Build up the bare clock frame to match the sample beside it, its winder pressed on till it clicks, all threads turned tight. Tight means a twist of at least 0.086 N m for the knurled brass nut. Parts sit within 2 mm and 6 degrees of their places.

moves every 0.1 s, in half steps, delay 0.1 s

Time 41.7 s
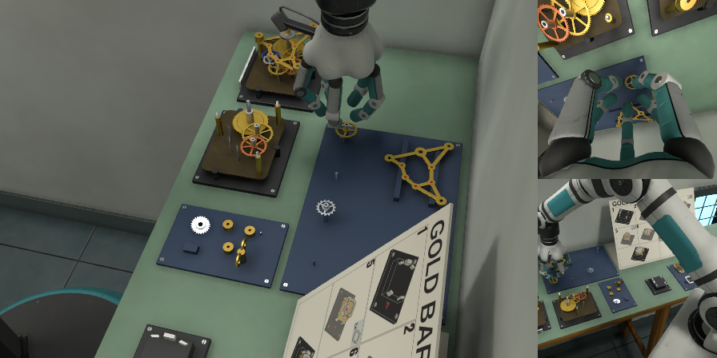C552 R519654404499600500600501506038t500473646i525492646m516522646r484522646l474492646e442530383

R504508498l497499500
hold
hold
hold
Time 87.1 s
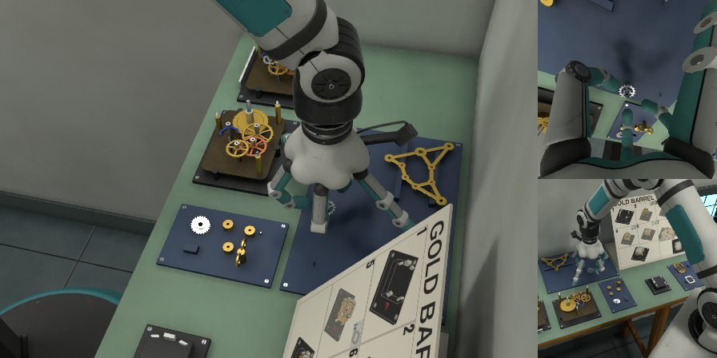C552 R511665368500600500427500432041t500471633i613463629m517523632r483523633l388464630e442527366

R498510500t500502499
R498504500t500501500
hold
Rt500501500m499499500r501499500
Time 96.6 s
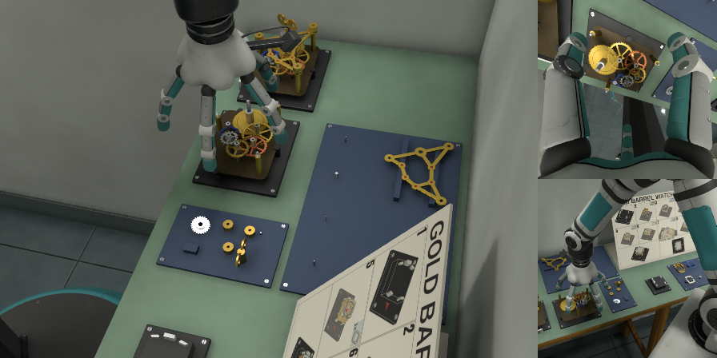C552 R478649398500600500429500430158t500411647i584473647m552572647r448572647l415473647e418506379

R537498492500456500500t500510503i485505504m491487504r510487504l515505504
R543500491500448500500t500502500i497501500m499499500r501498500l502501500
R545498491500444500500t500502499i499500498m500500498r501499498l501500498
R547498491500444500500t500500498i501499497m501502497r499501497l498499497
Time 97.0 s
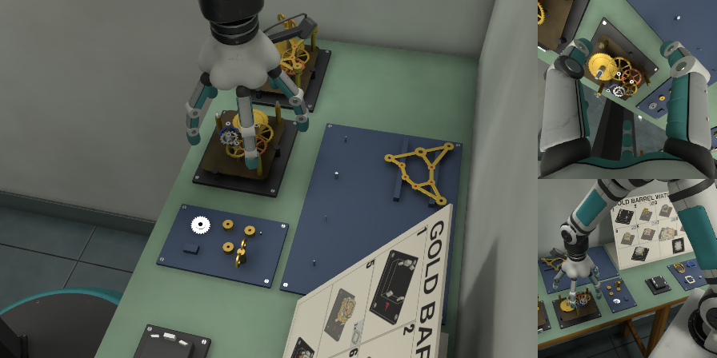C552 R487649396500600500460500408150t500416647i578475648m549567648r452566648l422475648e422509379

R547498491500444500500t500503500i498500499r501499499l501500499
R547498491500444500500t500504500i496501500m498497500r502497500l504501500
R547498491502444500500t500505500i496502500m497496500r503496500l504502500
R547498491502444500500i496502500m497496500r503496500l504501500
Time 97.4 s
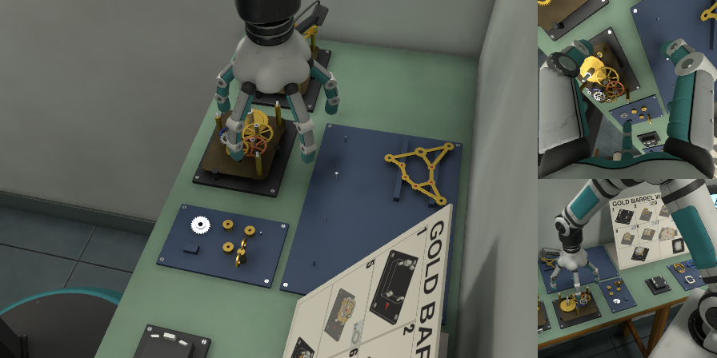C552 R497649395500600500502500400142t500421647i574476647m547565647r454563647l425475647e428514378

R547500491500444498500t500502500i495502500m497496500r503496500l504501500
R547504491500444498500t500502500i496501500m497496500r502497500l504501500
R545508491500444500500t500504500i495501500m497496500r503496500l504501500
R547510491500444500500i496501500m497496500r503496500l504502500
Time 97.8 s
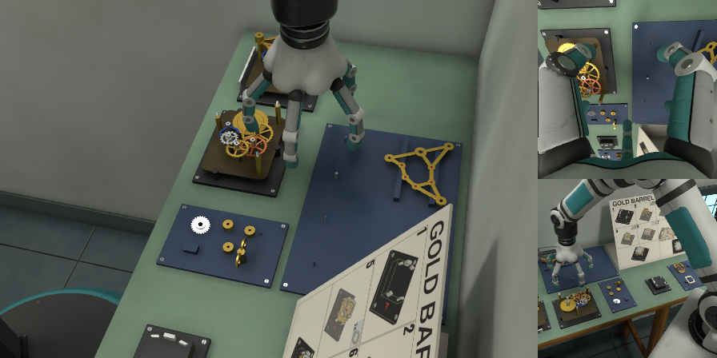C552 R508650393500600500543500410132t500425647i569477646m543559647r457559647l429477647e434519378

R547510491500442498500t500504500i495502500m497496500r503496500l504502500
R547512491500442498500i496502500m497496500r503496500l504502500
R547512493500444500500t500504500i495502500m497496500r503496500l504501500
R545512493500444500500i496501500m497496500r503496500l505501500
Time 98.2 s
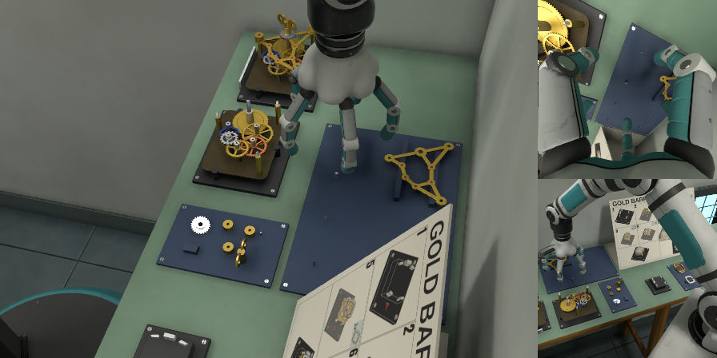C552 R519653392499600500577500437121t500429647i564479646m540555647r461554647l434479647e440527377

R547512491500444498500t500505500i495501500m497496500r503496500l505501500
R547512491500444498500t500507500i495501500m497496500r503496500l505501500
R547514491500444500500t500505500i495502500m497496500r503496500l505502500
R545514491500444500500i496502500m497496500r503496500l505502500
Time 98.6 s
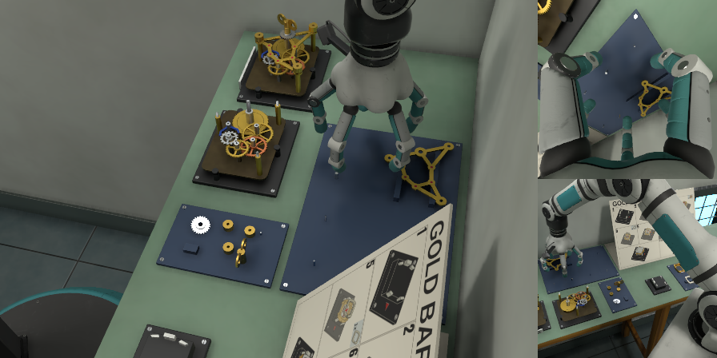C552 R529656391500600500597500475109t500436647i558481646m536550647r464549646l440480647e446536377

R545512491500444498500t500503500i495502500m497496500r503496500l505502500
R545512491500444498500t500507500i495501500m497496500r503497500l505502500
R543514493500446500500t500505500i495501500m497496500r503497500l505501500
R534516494500458500500t500504500i497501500l504501500
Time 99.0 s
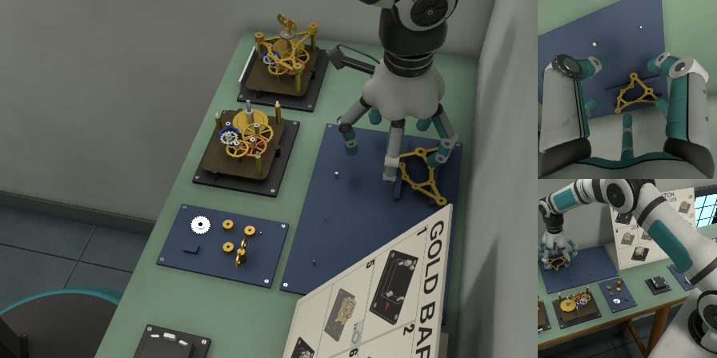C552 R539660389500600500599500517098t500442647i553483646m533545647r467546647l446482647e452546376

R524516496500470498500t500501500r501498500l502500500
R512512497500484498500t500508499i489504499m493491499r506490499l511504499
R502508498500494500500t500501500i499500500m500499500r500499500l501501500
Rt500502500i499500500m499499500r501499500l502501500
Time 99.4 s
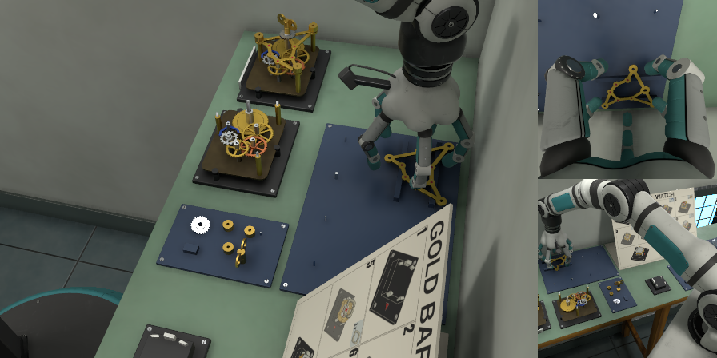C552 R543663389500600500595500531085t500447646i546485646m529540646r471540646l452485646e454552376

Rt500499500i505498500m503504500r497504500l496499500
Ri503499500
hold
hold
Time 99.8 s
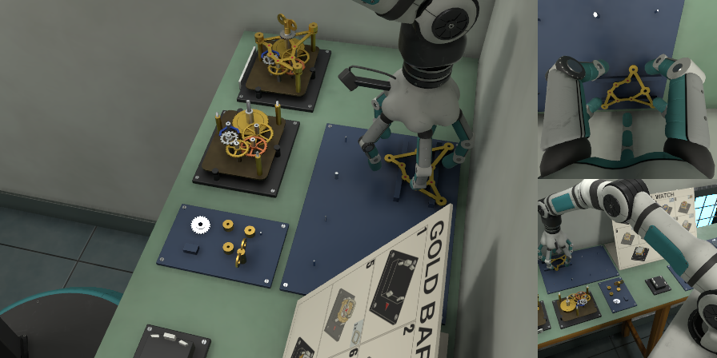C552 R543663389500600500595500531092t500446646i551483646m532544646r468543646l449484646e454552376

hold
R500506500
R502514500
R502522500
R502524500
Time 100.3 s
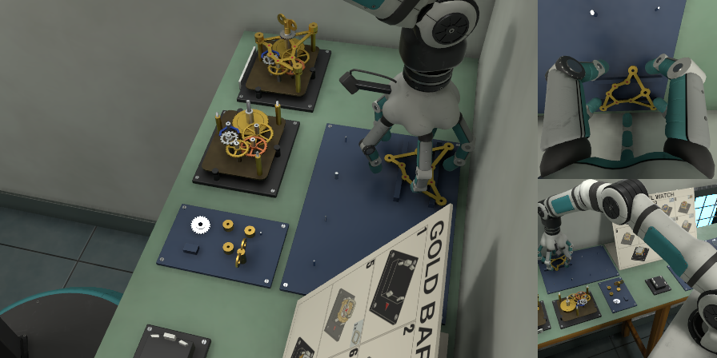C552 R543666389500600500595501531092t500446646i551483646m532544646r468543646l449484646e455555376

R500520500
R498516500
R498508500
R498504498
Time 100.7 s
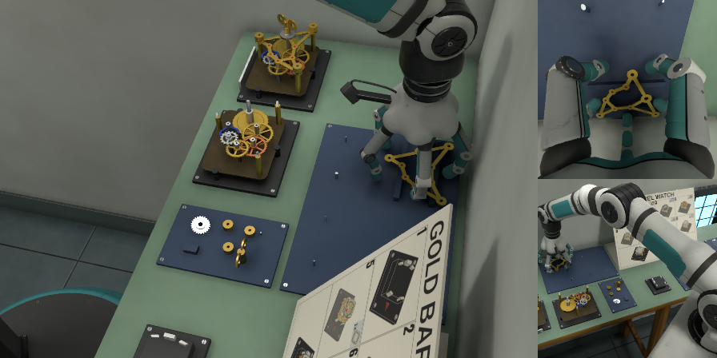C552 R544670389500600500595500531092t500446646i551483646m532544646r468543646l449484646e455558376

hold
hold
R498498500t500502500i499501500m499499500r501499500l502500500
Rt500505500i495502500m497496500r503496500l505501500
Rt500508500i492503500m495493500r505493500l508502500
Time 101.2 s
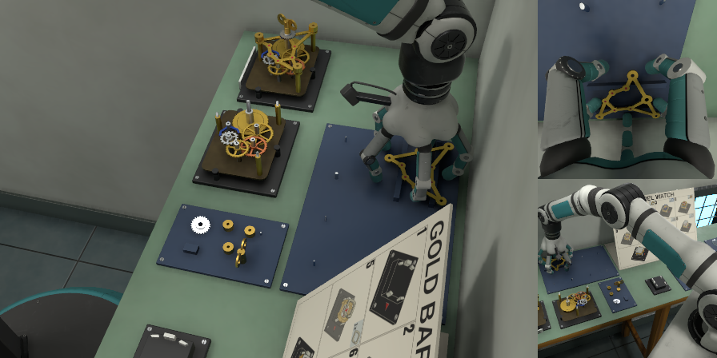C552 R544670389500600500595500531089t500448646i550484646m531543646r469542646l450484646e456558376

Rt500510500i490503500m494491500r506491500l510503500
Rt500511500i489503500m498497500r507491500l503501500
Rt500501500i499500500r501499500
Rt500500499i498501499m495495498r504495498l507503498
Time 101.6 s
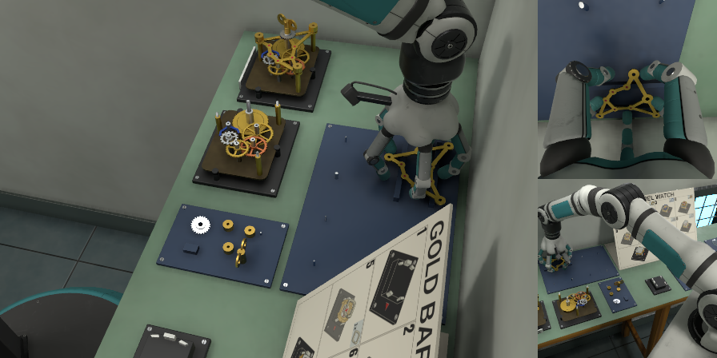C552 R544670389500600500595500531075t500459647i539487646m530539647r473538647l454484647e456558376

Rt500502498i494502498m492490497r506491497l512505497
Rt500505498i492503497m491489497r507490497l513505497
Ri494502498
R494498500
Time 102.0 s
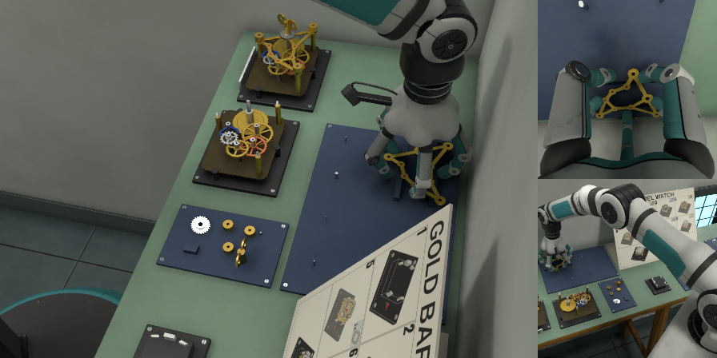C552 R544670389500600500595500531071t500461644i535489644m529537646r474537646l455483646e456558376

hold
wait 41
R494494500
R494490500
R494482500
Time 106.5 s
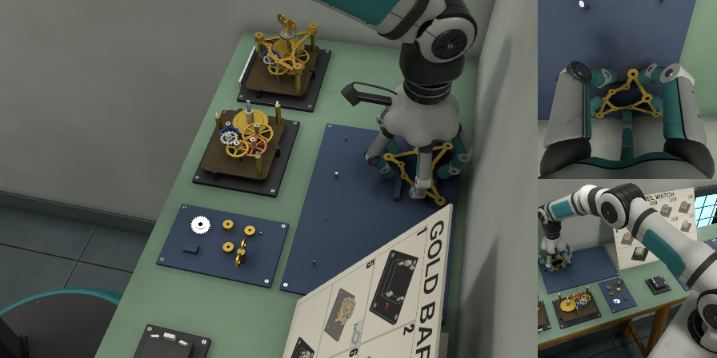C552 R544670389500600500595500531070t500462644i535489644m529537646r475535646l455483646e455557376

R494478500
R490474501
R484472503
R459466507
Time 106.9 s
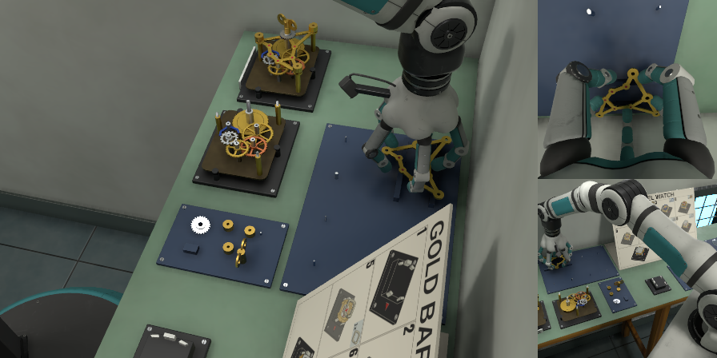C552 R542665389500600500595500531066t500462644i535489644m530536646r478530644l455483646e454552377

R433460513
R413460518
R402462519
R398464521
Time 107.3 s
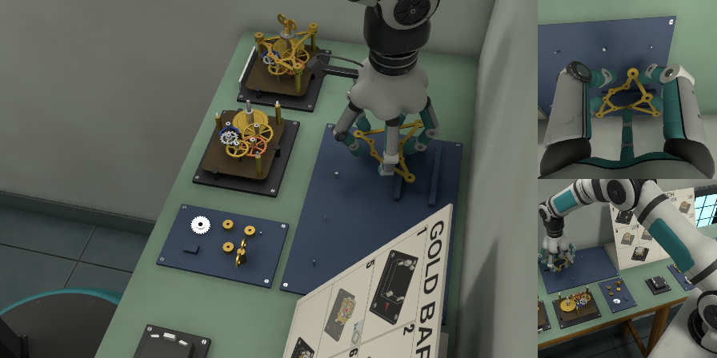C552 R527658393500600500595500531065t500462644i535489644m530536646r478530644l455483646e444532378

R396464521
R396468519
R396470519
R396478521
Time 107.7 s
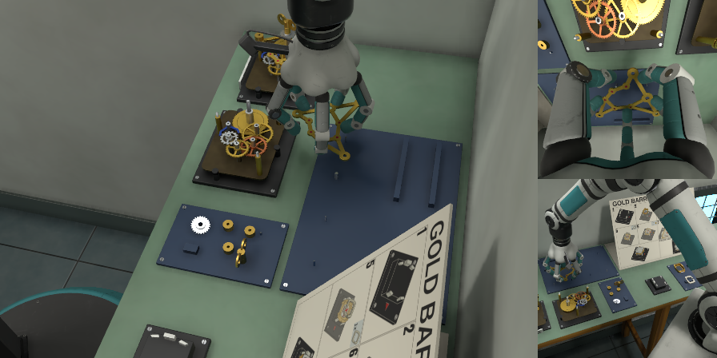C552 R505651397501600500595500531065t500462644i535489644m530536646r478530644l455483646e431516380

R396486521
R407494518
R425502513
R451510509
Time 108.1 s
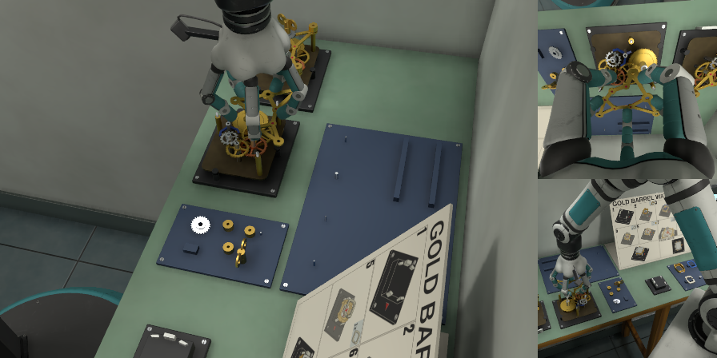C552 R484649402500600499595500531065t500462644i535489644m530536646r478530644l455483646e420508381

R478512502502502500500
R492512499
R496508498
R498502498
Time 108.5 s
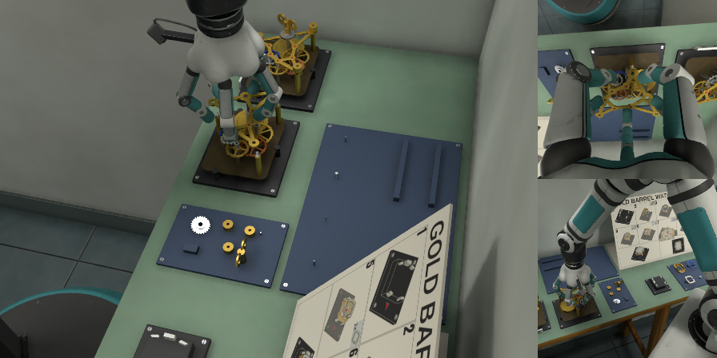C552 R479652403500600500595500530065t500462644i535489644m530536646r478530644l455483646e420508382

hold
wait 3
R500498496
hold
hold
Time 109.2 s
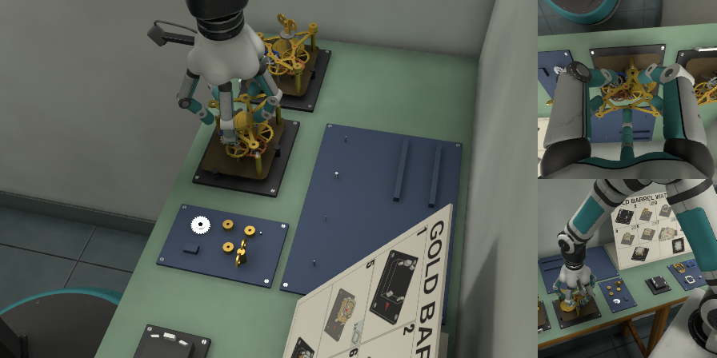C552 R480652402500600500595500530065t500462644i535489644m530536646r478530644l455483646e420508382

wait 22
R500500498
R500502498
R500504498
R500506500
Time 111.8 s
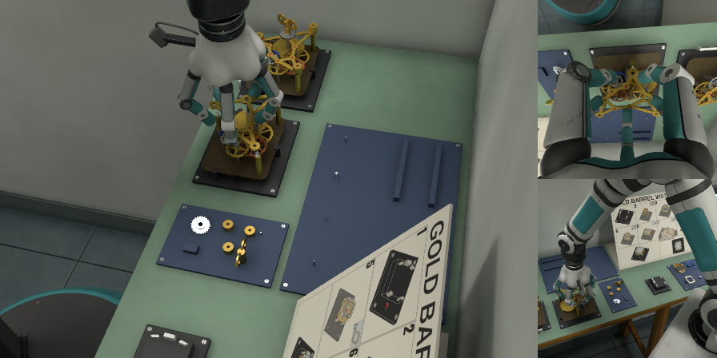C552 R480653402500600500595500530065t500462644i535489644m530536646r478530644l455483646e421509382

R500506500
R500506498
hold
hold
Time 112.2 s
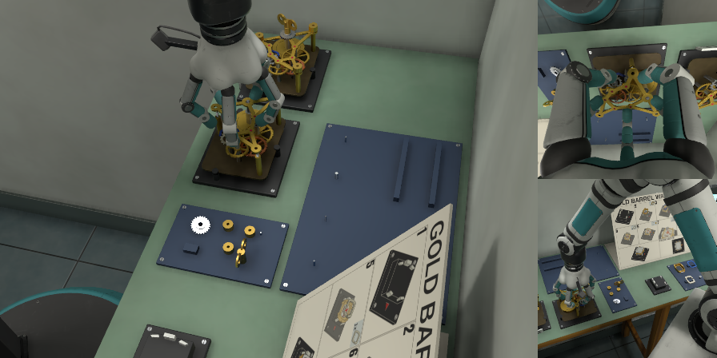C552 R480654403500600500595500530065t500462644i535489644m530536646r478530644l455483646e422510382

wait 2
R498504498
R498510498
R498514498
R498514498
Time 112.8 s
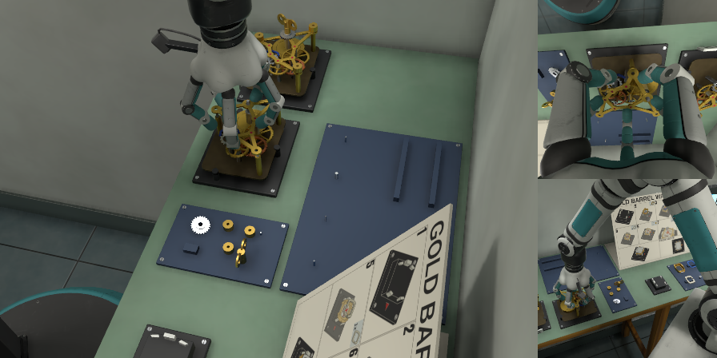C552 R480656403500600500595500530065t500462644i535489644m530536646r478530644l455483646e423511383

R498510498
R498506498m491492497
Rt500496501i502499501m493496499r499502501l507505499
Rt500490502i510496502m498503500r494509502l500503500
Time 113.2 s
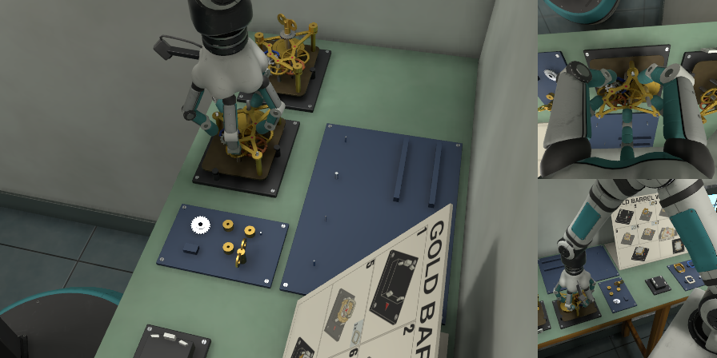C552 R480658403500600500595500530065t500462644i535489644m530536646r478530644l455483646e424512383

Rt500486502i515495502m502507500r491513502l494501500
Rt500489501i513496501m502507500r492511501l494500500
Rm502506500l494499500
Rm501503500l497499500
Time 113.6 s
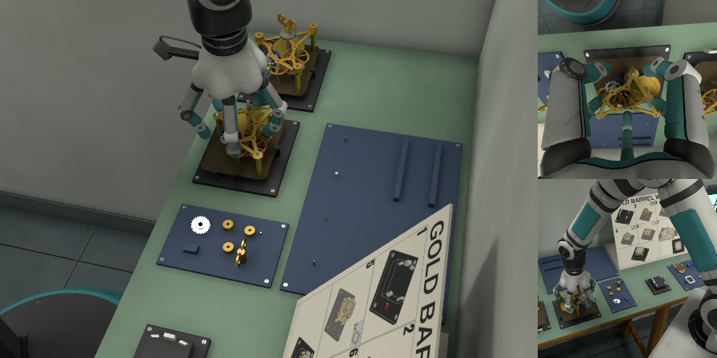C552 R480658403500600500595500530088t500448646i549484646m531543646r470542646l450484646e424512383

Rt500499500m500501500l499500500
hold
Rm500499500
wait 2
R498492498
R498484498
R498470498
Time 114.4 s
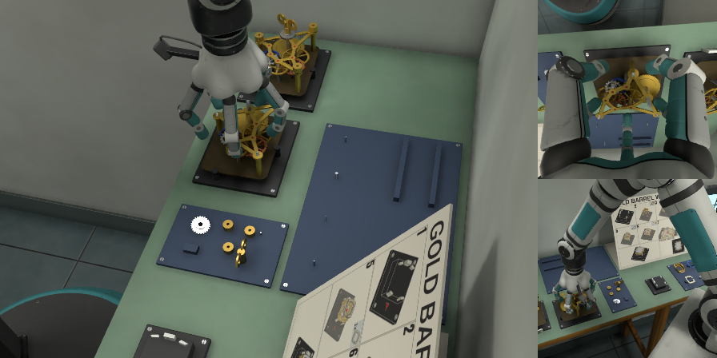C552 R480657403500600500595500530091t500446646i551484646m532544646r469543646l448483646e423511383

R498462498
R498466498
R498476496
R498486498
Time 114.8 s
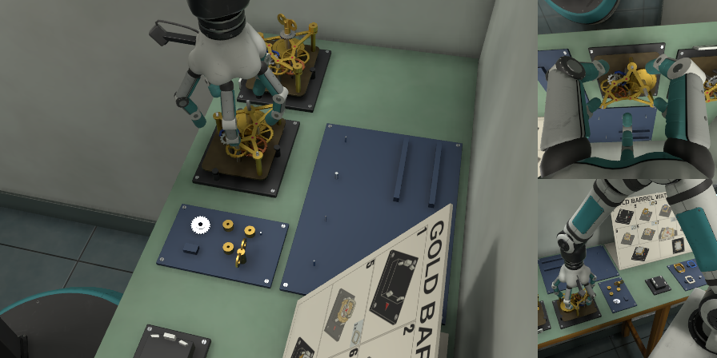C552 R480650403500600500595499530091t500446646i551484646m532544646r469543646l448483646e419508381

R500494498
hold
hold
Ri501499500r499501500
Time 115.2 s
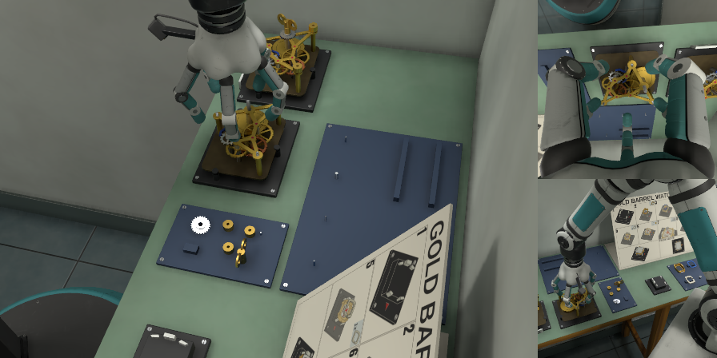C552 R480649403500600500595500530092t500446646i551484646m532544646r469543646l448483646e419508381

Rt500494502i510496502m503504502r496505502l492497501
Rt500484503i527491501m510514503r490514503l475492501
Rt500473502i545486493m516523502r485521502l459487495
Rt500470498i541487488m516522498r485520499l456486487
Rt500481497i530490486m511516497r488516497l468489485
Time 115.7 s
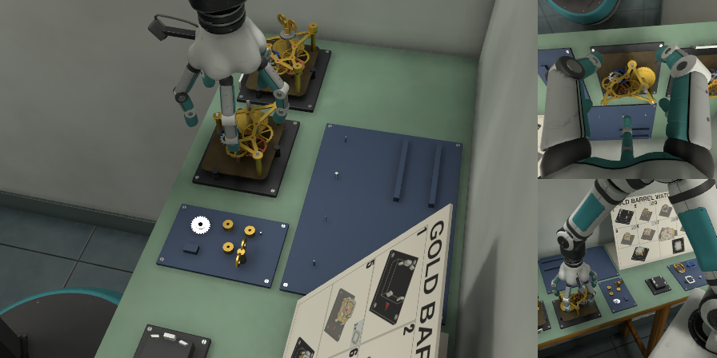C552 R480649403500600500595500530135t500424650i586472645m545562650r456560649l416473646e419508381

Rt500491497i515495490
Ri510497492l491497494
Rt500499500i508498494l494498496
Rt500505500m499498500r501499500l495499496
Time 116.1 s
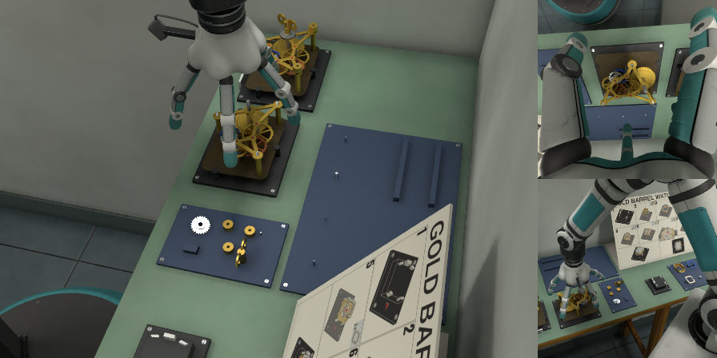C552 R480649403500600500595500530158t500410646i609465632m553573647r447572647l390464632e419508381

R498496496500502500500t500504500m498497500
R496492494500506500500t500508502i498500501m496494502r504495502l500500499
R495492490500514500500t500501500i499500500m500500499r501500500l499499499
R493494485500522500500t500502499i500500499m499498499r502498499l498499498
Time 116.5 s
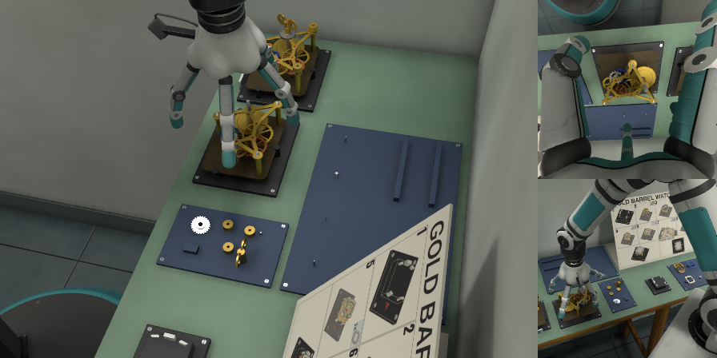C552 R480649402500600500596500527154t500416648i611464630m550569648r450569648l390464632e418507381

R493496481500528500500t500501499m499498499r501498499
R493498480500530500500t500503500m498497500r502497500
R491498479500532500500t500504500m497496500r502496500
R491498479500532500500m497496500r503496500
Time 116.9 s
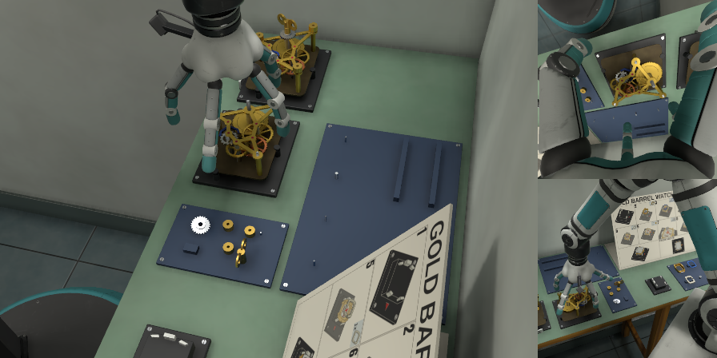C552 R478648398500600500600500506148t500418647i612464629m548566647r452567647l387463629e417506379

R491498481500530500500t500502500m497497500
R493498481500530500500t500503500m497497500r502497500
R493498480500532500500t500506500m498496500r502497500
R491498479500532500500t500504500m498496500r503496500
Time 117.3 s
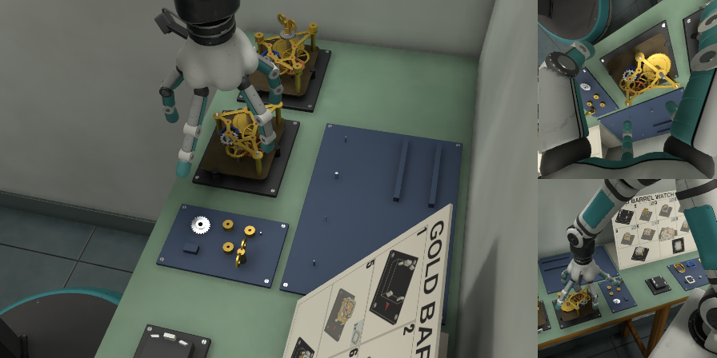C552 R477648395500600500598500482138t500423647i612464629m544562647r455562647l387463629e416505377

R491498479500530500500t500505500m498496500
R491498481500530500500t500503500m497497500r503496500
R491500481500530500500t500505500m497496500
R491500479500530500500t500507500m497496500r503496500
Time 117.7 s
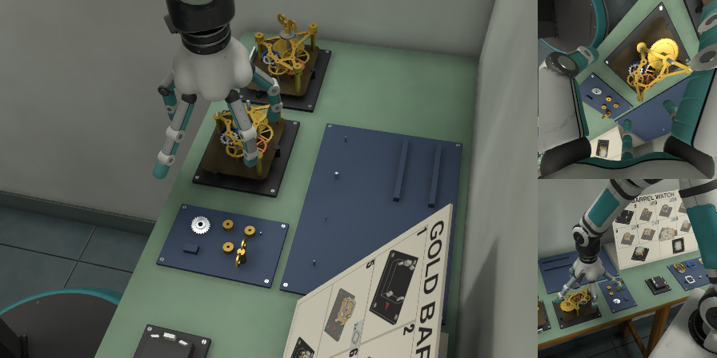C552 R475648391500600500591500459127t500429647i612464629m542557647r458558647l387463629e416504375

R493498480500532500500t500508500m497496500r503497500
R493498481500532500500t500508500m497496500r503496500
R491498481500530500500t500506500m497496500r503496500
R491500479500530500500t500505500m497496500r503495500
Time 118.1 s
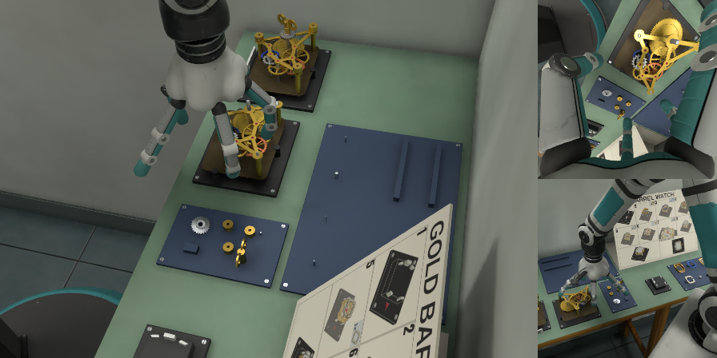C552 R474648387500600500579500439113t500438647i612464629m538553647r461554647l387463629e415504374

R491500479500530500500t500505500m497496500
R491502481500532500500t500505500m497496500r503495500
R493502481500532500500m497496500r503496500
R491502479500530500500t500504500m497496500r503496500
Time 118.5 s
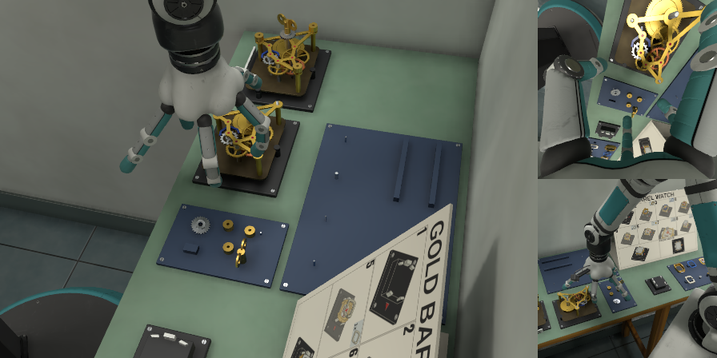C552 R473649383500600500562500422101t500444647i612464629m535548647r464549647l387463629e414503372

R491502479500530500500t500505500m497496500r503496500
R491502481500530498500t500505500m497496500r504495500
R493500481500532498500t500505500m497496500
R491500481500532500500t500505500m496495500r504495500
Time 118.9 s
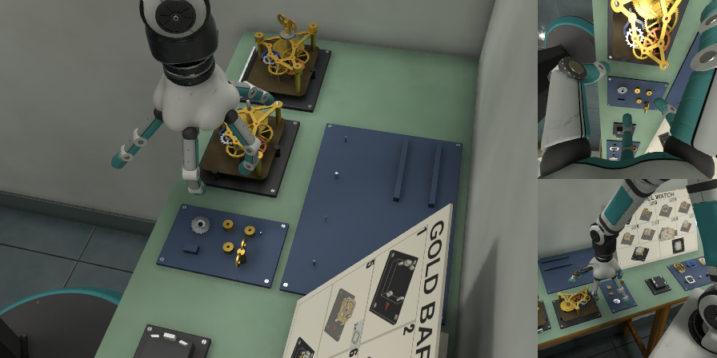C552 R471650379500600500542500409089t500450647i612464629m532543647r468544647l387463629e414503370

R491502481500530500500t500505500r503496500
R491502479500530500500t500505498m497496500r504495500
R491502479500530500500t500505497m497496500r503496500
R493502481500532500500t500505496m497496499r503496499
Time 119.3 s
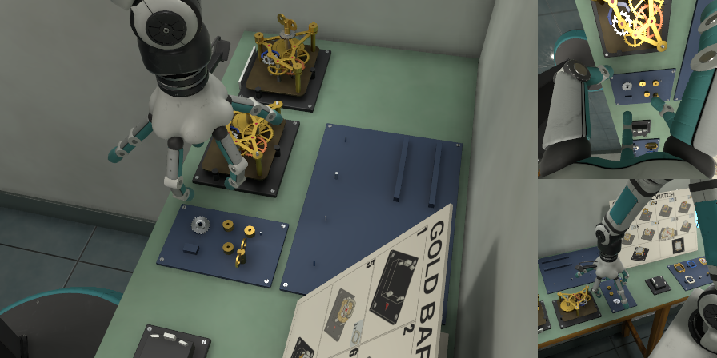C552 R470650375500600500520500402077t500456646i612464629m528539647r472539647l387463629e414502369

R493502481500532500500t500504495m497496497r503495497
R491502479500530500500t500504495m496495495r503496496
R491502479500530500500t500504494m497495494r503496494
R491506481500530500500t500504494m497496494r503496494
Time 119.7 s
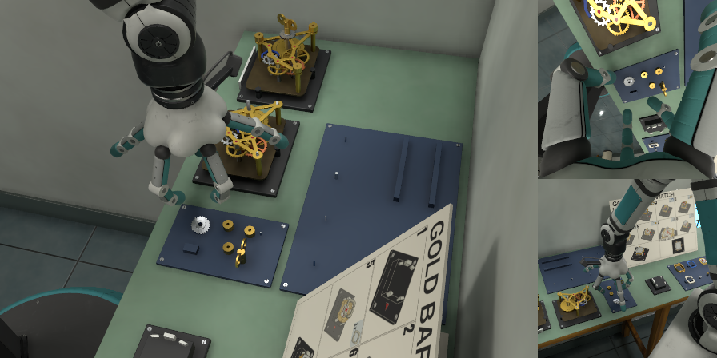C552 R468651371500600500496500400063t500462639i612464629m523533643r476533643l387463629e414502367

R491512481498530500500t500503496m498497494r503496494
R491518481498530500500t500502498m498497494r503496494
R493532485500524500500m497496495r503496494
R495546490500516500500t500501499
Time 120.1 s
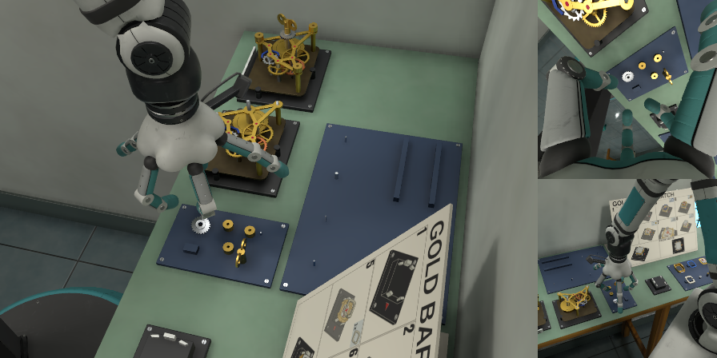C552 R467654367500600500474500404052t500466634i612464629m520528635r480527635l387463629e417504366

R496554494500510500500t500502498
R498552498t500502500m499499499
R498534498t500504500i500500501m497496497r503496498l502501502
R498516498t500501499i501499500m500500499r500499500l500501500
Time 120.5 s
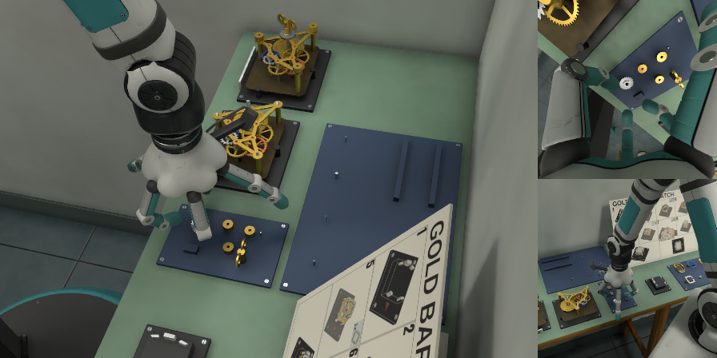C552 R467666366499600500468500405047t500468634i612464629m518525633r482525632l387463629e426510365

Rt500502499i500500501m499498499r501498499l501500500
R498500500t500499499m501502501r499502501l498499498
Rt500499500i499500500m501501501l498499498
Rl496499496
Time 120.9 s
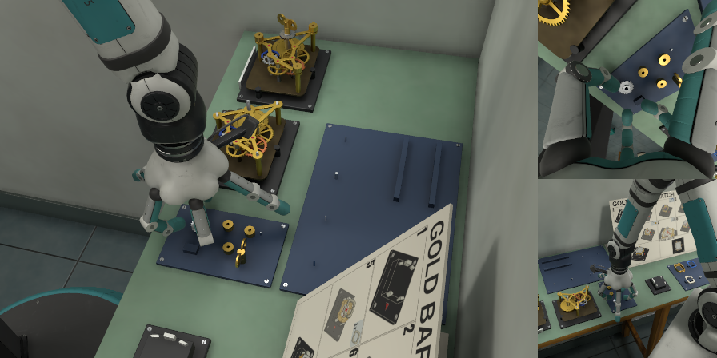C552 R467667366500600500468500405044t500470632i613463629m517524632r482524632l390464632e426511365

Ri501500499l498500498
Ri502499498l499500499
Ri503499497m499499500r500499500
R498502498502498500500l501500501
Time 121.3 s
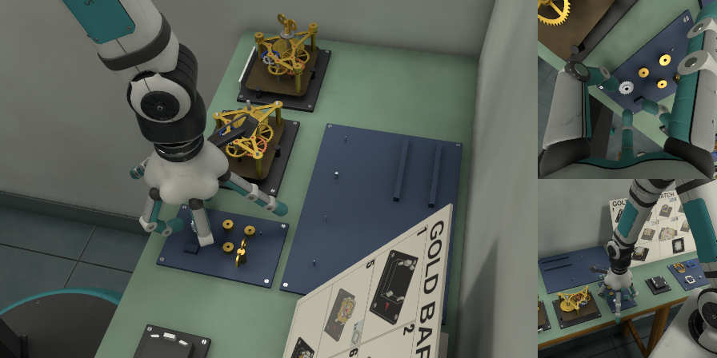C552 R467667366500600500468500405046t500469633i610464632m518525632r482525632l387464629e426511365

R498506500504494502500t500502499i500501500m499498499r501498499l505501504
R498510500506490502500t500502500i503499497m499498500r502498500l500499500
R498514500506490502500t500503500m498497500r503497500l499500499
R498518498506492502500m498498501
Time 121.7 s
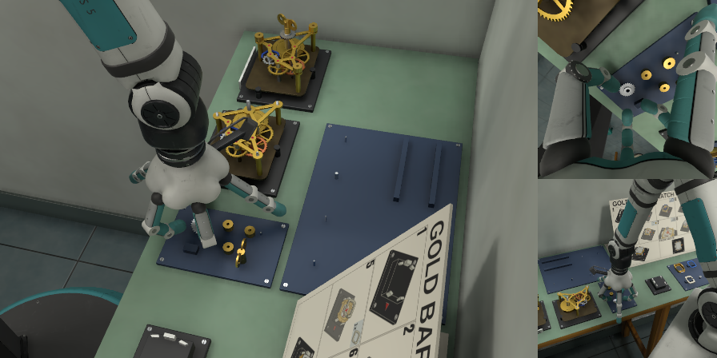C552 R466670367498600503474503404041t500471632i610464632m517522632r484523632l388463630e429513364

R498520498504494502500m500501500r499500500l499500499
R496518498502496502500t500503499i501500499m499499499r501499499l501500501
R498514500t500501500i502499498m500499500r500499500l499500500
R498510500t500501500m499499500r501499500l501500500
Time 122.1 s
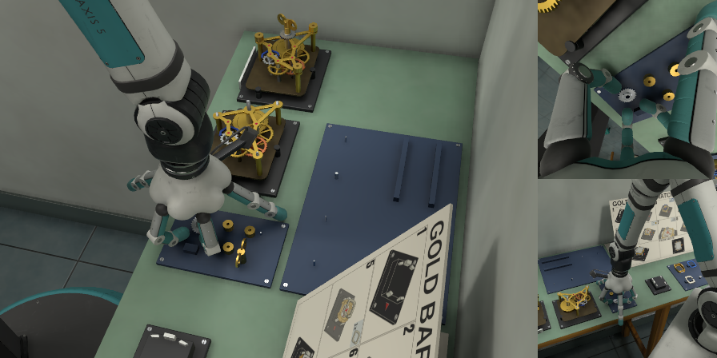C552 R466674367496600505477504403037t500474632i610464632m515521632r484521632l388463629e432516364

R498506500t500502499i500500499m498498499r502498499l503501503
R498502498t500500501i503499497m500500501r500500501l499499498
Rt500500501i502500498l496499496
Rm501501501r499501501l496499496
Rt500501500i503500497m499499501r501499500l497499497
